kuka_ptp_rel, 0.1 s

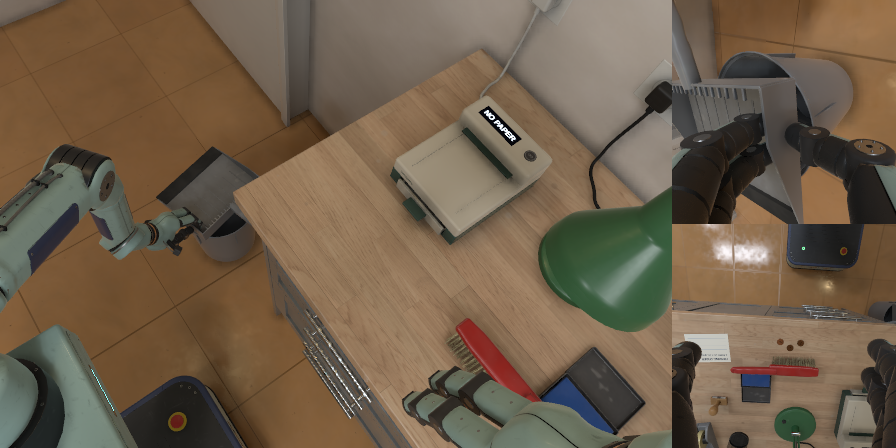R joints -30 11 -14 76 -59 123 -119, 497 -244 1284, 0 0 -100, 0 100 0, 152, tips 0 -92 177, 15 90 178, -15 90 178. L joints 46 97 -23 72 -17 -51 19, 472 567 339, 59 16 -79, -77 -17 -61, 0, tips 0 12 175, 15 -9 178, -15 -9 178. Torso joints 483. Camera 378 -131 1737, 29 30 -91, 80 -59 6

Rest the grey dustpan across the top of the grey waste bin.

L: PTP_REL {A1 0.31, A2 1.25, A3 -0.17, A4 -2.24, A5 -0.93, A6 1.41, A7 0.47}
